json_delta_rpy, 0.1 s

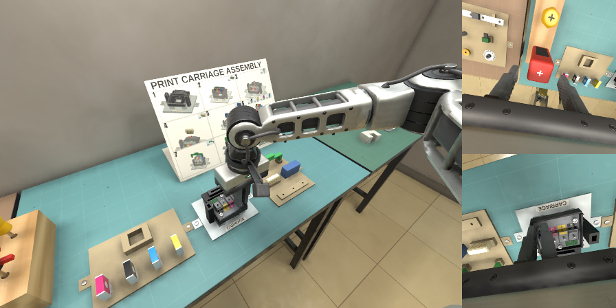R 390 -137 59, 0 -1 -100, -26 96 -1, 8. L 355 315 248, 0 0 -100, 26 -97 0, 64. Base. Camera 121 -26 452, 73 -23 -65, -30 -95 0

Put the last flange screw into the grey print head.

{"right": {"position": {"x": 0.0, "y": 0.0, "z": -0.4}}}
